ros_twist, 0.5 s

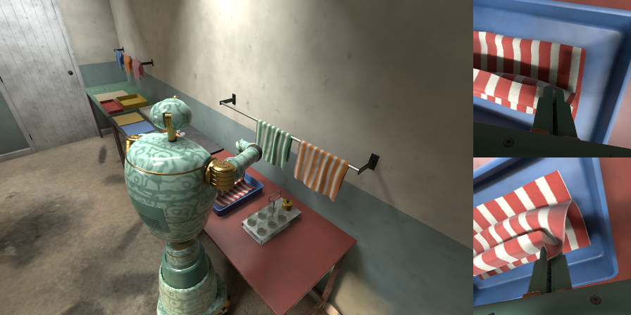R 535 -115 107, -16 -12 -98, 83 -55 -7, 2. L 340 -43 106, 17 -28 -95, -88 40 -27, 2. Base. Camera -636 -635 1084, 75 36 -55, 45 -89 2

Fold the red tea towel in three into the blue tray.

right_twist: {linear: {x: 0.025, y: 0.063, z: -0.007}, angular: {x: 0.22, y: -0.09, z: 0.20}}
right_gripper: {position: 0.000}
left_twist: {linear: {x: 0.028, y: 0.071, z: -0.007}, angular: {x: 0.16, y: -0.08, z: -0.12}}
left_gripper: {position: 0.000}
cmd_vel: {linear: {x: 0.000, y: 0.000}, angular: {z: 0.000}}
